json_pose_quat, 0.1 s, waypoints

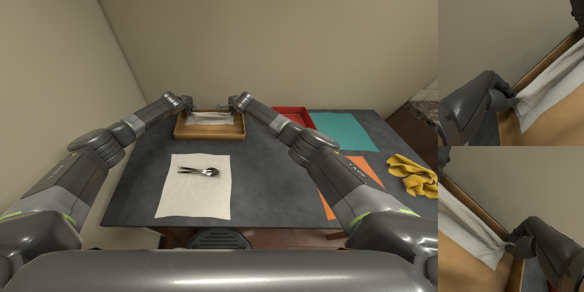R 713 -71 58, 25 0 -97, 96 16 24, 0, tips 14 37 125, 22 51 126, 3 51 125, -13 47 122, -27 49 109. L 714 160 57, 24 -1 -97, -95 18 -24, 0, tips 14 -38 125, 22 -51 126, 4 -51 126, -13 -47 122, -28 -49 109. Base. Head 0 53. Camera 71 1 592, 60 0 -80, 0 -100 0
{"right": {"position": [0.713, -0.071, 0.058], "rotation": [0.094, 0.642, 0.757, 0.080], "gripper": 0.000, "thumb": [0.014, 0.037, 0.125], "index": [0.022, 0.051, 0.126], "middle": [0.003, 0.051, 0.125], "ring": [-0.013, 0.047, 0.122], "little": [-0.027, 0.049, 0.109]}, "left": {"position": [0.714, 0.160, 0.057], "rotation": [0.092, -0.636, 0.762, -0.080], "gripper": 0.000, "thumb": [0.014, -0.038, 0.125], "index": [0.022, -0.051, 0.126], "middle": [0.004, -0.051, 0.126], "ring": [-0.013, -0.047, 0.122], "little": [-0.028, -0.049, 0.109]}, "base": [0.000, 0.000, 0.000], "head": [0.000, 0.918]}

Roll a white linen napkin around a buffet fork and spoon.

{"right": {"position": [0.713, -0.071, 0.057], "rotation": [0.090, 0.640, 0.760, 0.076], "thumb": [0.019, 0.074, 0.106], "index": [0.018, 0.028, 0.115], "middle": [0.005, 0.041, 0.120], "ring": [-0.013, 0.048, 0.122], "little": [-0.028, 0.049, 0.109]}, "left": {"position": [0.714, 0.160, 0.058], "rotation": [0.088, -0.636, 0.763, -0.076], "thumb": [0.020, -0.077, 0.106], "index": [0.019, -0.029, 0.116], "middle": [0.005, -0.041, 0.120], "ring": [-0.013, -0.048, 0.122]}, "base": [-0.001, 0.000, 0.000]}
